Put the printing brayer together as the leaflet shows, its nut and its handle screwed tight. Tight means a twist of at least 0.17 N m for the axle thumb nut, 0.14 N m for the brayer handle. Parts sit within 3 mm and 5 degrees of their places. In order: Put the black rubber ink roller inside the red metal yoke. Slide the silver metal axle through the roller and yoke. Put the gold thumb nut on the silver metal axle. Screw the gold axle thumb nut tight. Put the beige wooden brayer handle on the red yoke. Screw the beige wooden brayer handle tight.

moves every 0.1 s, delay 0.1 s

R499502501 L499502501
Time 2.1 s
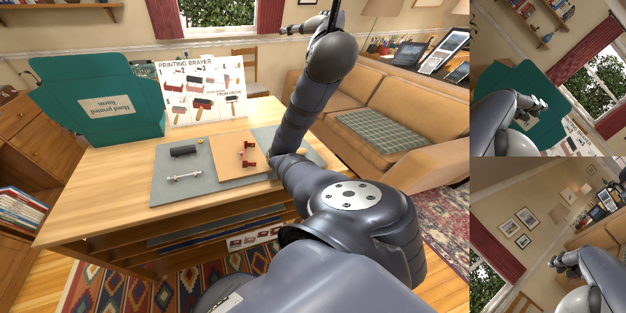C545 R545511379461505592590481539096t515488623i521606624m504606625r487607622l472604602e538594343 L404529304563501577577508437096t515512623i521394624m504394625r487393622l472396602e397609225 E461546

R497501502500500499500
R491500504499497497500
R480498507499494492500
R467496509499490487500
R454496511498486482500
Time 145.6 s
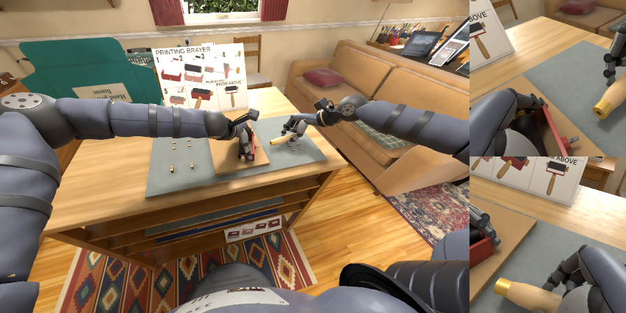C548 R549600365457589484466501594012t515528624i515565625m506545562r490543556l478542551e627549288 L516602357546589499496501400096t517520619i522395624m505399626r488388619l472400604e418540308 E492549

R480502503501496500500t502514496i503485495 L496505496499472500500e517498505
R483502499t502513497i502486496 L498506496499477500500i498529505e518500505
R486502497 L498507497499482500500e515501504
R491501498t502515496 L498507498498490499500i498528505l502499499e509500502
R497501501 L499507500498496499500
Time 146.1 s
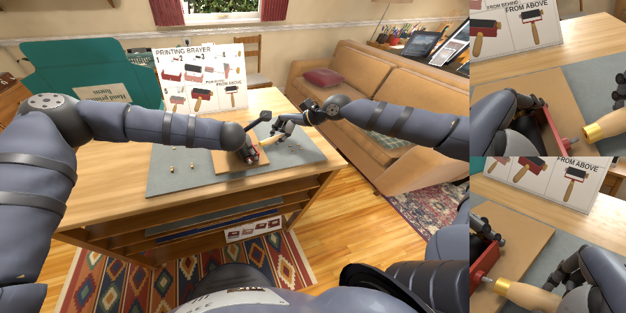C548 R539600365458589483462500592013t515527624i515565625m506545562r490543556l478542551e623548295 L514602356543588518536502407096t517521619i522394624m505399626r488388619l472400605e425541311 E492549

Rt501514496i502487496
Li498529505l502496498
Rt501513497
hold
R498502502499499500500 Li497528505m498505501
R494502502500497499500
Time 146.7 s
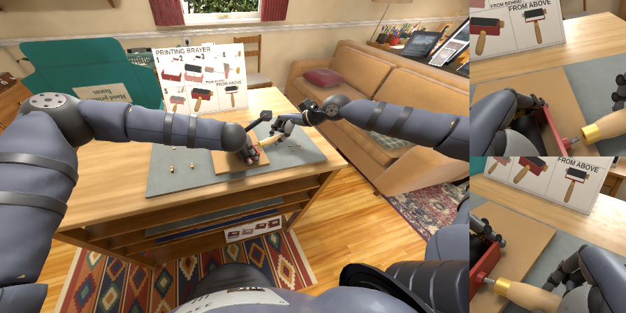C548 R539600365458589483462500592013t515527624i515565625m506545562r490543556l478542551e623548295 L514602356544588519537502407096t517521619i523394624m505399626r488389619l472398604e425541311 E492549

R492502501500496499500
R493502500i502488497
R494502500
R494502500499500499500
R495502502492501496500t501511497i502488497
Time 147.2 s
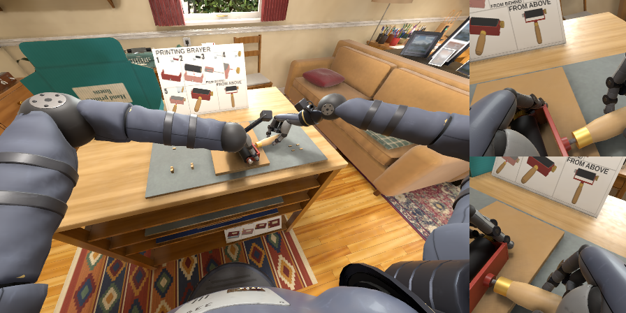C548 R536601364459589481458501591013t515527624i515565625m506545562r490543556l478542551e621548297 L514602356544588519537502407096t517521619i522394624m505399627r488388619l472398603e425541311 E492549

R496503504480501491500t501510497i502489497
R497504506471501488500i501489497e472486529
R497504506469501486500e465485532
R497505505469501485500t501513497i501488497e460490532
R498506505468501486500t501514496i502486496e455494531
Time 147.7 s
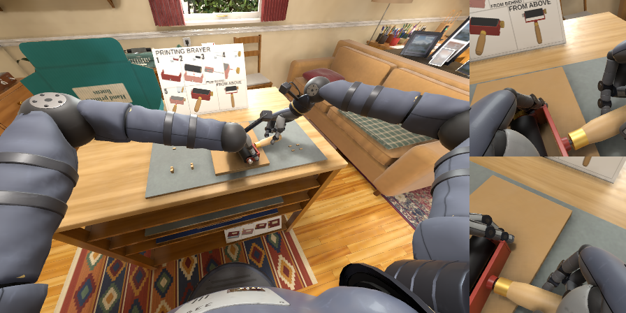C548 R535601364473582449463540584013t515527624i515565625m506545562r490543556l478542551e608544310 L514602356543588519537502407096t516521619i522394624m505399627r488388619l472398603e425541311 E492549

R498505504475501489500
R498503502488500494500
Rt502513497
R500503501
hold
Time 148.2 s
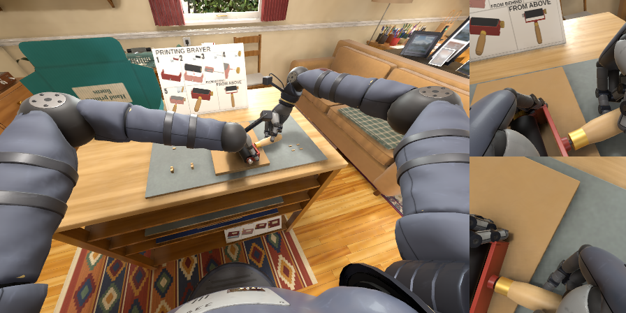C548 R535601364484563424473571565012t515528624i515565625m506545562r490543556l478542551e592543320 L514602356543588519537502407096t516521619i522394624m505399627r488389619l472398603e425541311 E492549

Rt501507498i501493498
Rt499500500i500501500
Rt500499500i500502500
Rt500497500i500502500
Rt500496500i500503500
Rt500496500i500503500
Rt500498500i500503500m500499502r500499502l500499501
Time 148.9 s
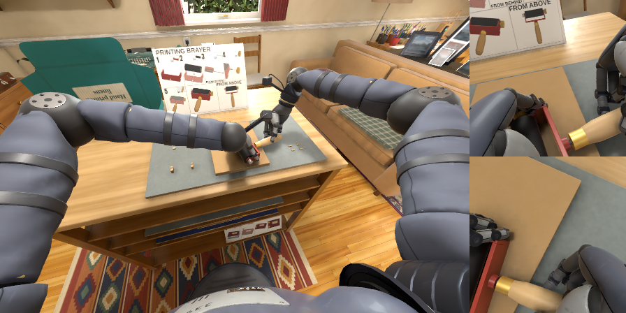C548 R535601364484563424473571565017t515525624i515569625m506545562r490543556l478542551e592543321 L514602356544588519537502407096t516521619i522394624m505399627r488389619l472398603e425541311 E492549

Rt500499500m500499506r500499504l501498503
R503501503507501506500t500499500l501498505
R508500503520502516500m500500506r500499506
R513499501529502523500m500500506
R515499500532502525500m500500502r500500503l500500502
